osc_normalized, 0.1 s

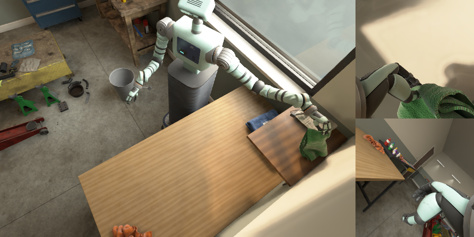R 494 -168 175, 38 0 -93, 93 0 38, 43, tips 13 12 105, 18 67 105, 3 67 105. L 100 911 466, 28 73 -63, -23 -58 -78, 2, tips 4 -26 104, 18 -38 104, 3 -43 108. Base. Camera 907 558 1342, -39 -28 -88, -63 78 3

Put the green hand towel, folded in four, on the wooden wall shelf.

[0.000, 0.000, 0.000, 0.000, 0.000, 0.000, -0.06, 0.000, 0.000, 0.000, 0.000, 0.000, 0.000, 0.000, 0.000, 0.000, -0.015, -0.035, -0.031, 0.006, 0.000, 0.001, 1.00, 0.000, 0.000, 0.000, 0.000, 0.000, 0.000, 0.000, 0.000, 0.000, 0.000, 0.000, 0.000]
